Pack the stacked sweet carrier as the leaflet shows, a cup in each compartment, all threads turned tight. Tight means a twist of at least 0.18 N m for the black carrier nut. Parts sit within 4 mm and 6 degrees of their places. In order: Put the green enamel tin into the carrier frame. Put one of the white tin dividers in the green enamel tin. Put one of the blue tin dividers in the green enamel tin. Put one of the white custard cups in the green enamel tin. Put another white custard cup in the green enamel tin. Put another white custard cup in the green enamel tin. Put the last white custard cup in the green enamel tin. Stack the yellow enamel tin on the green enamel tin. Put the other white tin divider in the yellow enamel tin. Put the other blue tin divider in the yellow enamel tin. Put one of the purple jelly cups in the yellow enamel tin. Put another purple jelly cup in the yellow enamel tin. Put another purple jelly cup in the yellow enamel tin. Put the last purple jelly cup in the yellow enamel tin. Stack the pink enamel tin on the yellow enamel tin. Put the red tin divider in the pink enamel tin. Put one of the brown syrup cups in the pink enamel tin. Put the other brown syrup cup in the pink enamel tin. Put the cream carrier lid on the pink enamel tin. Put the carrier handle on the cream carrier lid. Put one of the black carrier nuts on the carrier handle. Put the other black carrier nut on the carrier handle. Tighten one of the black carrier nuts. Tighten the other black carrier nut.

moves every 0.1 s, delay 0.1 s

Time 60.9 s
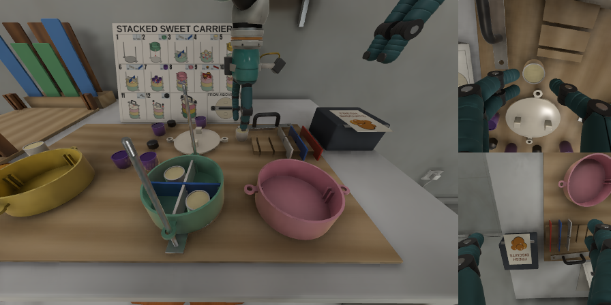C536 R562500302500600500400500500126t500425646i512574647m488574647e620439256 L507540339500600500509500400037t500528646i512473647m488473647e454472287 E500537

L500513500
L500507500
L500502500
L500500500
hold
Lt500496500i500504500m500505500
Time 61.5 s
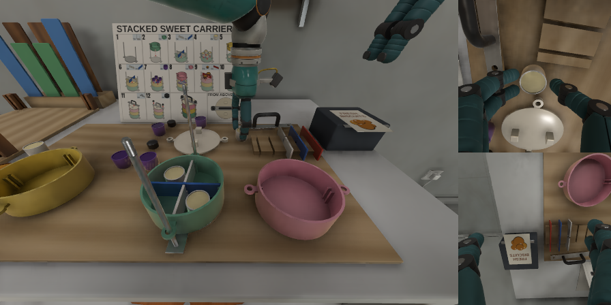C536 R562500302500600500400500500126t500425646i512574647m488574647e620438256 L507544339500600500509500400037t500528646i512473647m488473647e454474287 E500537

Lt500495500i500505500
Lt500495500i500505500m500505500
Lt500495500i500505500m500505500
Lt500499500i500501500m500505500
Lm500505500
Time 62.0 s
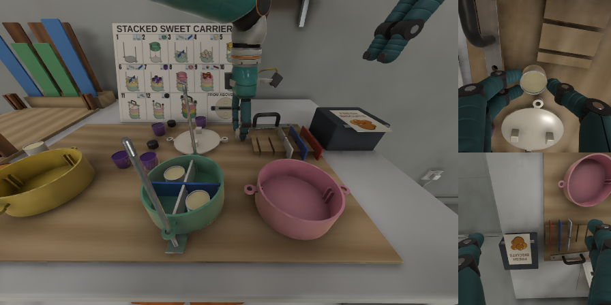C536 R562500302500600500400500500126t500425646i512574647m488574647e620439256 L507544339500600500509500400028t500523646i512477647m488479647e454474287 E500537

Lt500496499i500503499m500502499
Lt500489497i500508498m500506498
Lt500486495i500510497m500508497
hold
L500498500i500511497m500509497
L499489498500498500500t500488496
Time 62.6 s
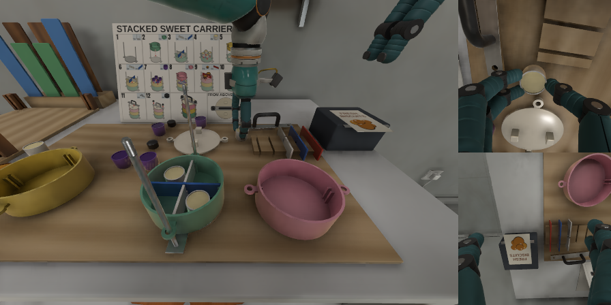C536 R562500302500600500400500500126t500425646i512574647m488574647e620439256 L507544339500600500509500400025t500521645i512477647m488480647e454474287 E500537

L497478494500496500500m500510497
L493467484500491500500i500512497
L489458474500485500500t500487496
L485453467500480500500t500486495i500513496m500511496
L483453463499477500500t500484495i500514496m500512496
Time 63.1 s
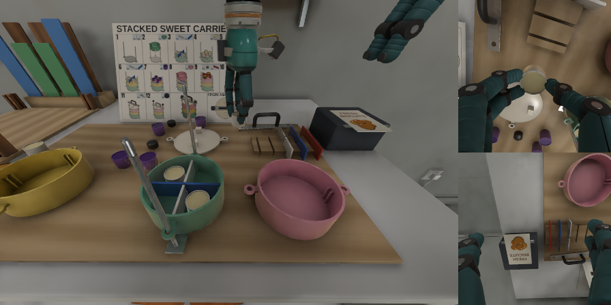C536 R562500302500600500400500500126t500425646i512574647m488574647e620438256 L502525328500600501531501405025t500521645i512478647m488481647e438463289 E500537

L482453461499476500500t500484494e464470496
L482454460499476500500m500512496e467469494
L481460459499475500500
L481471459498475500500
L482488462499476500500
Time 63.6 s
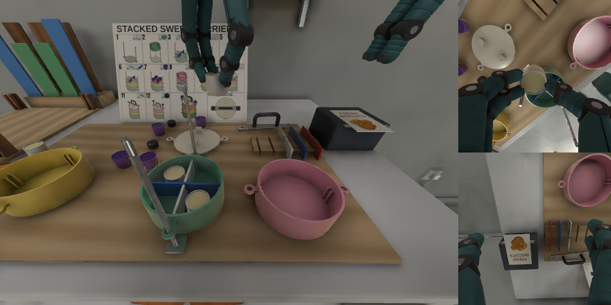C536 R562500302500600500400500500126t500425646i512574647m488574647e620439256 L493505308500600501566501425025t500521645i512478647m488481647e424450287 E500537

L485506466499479500500
L489526475498485500500
L493540485499491500500
L497547493499496500500
L500545497
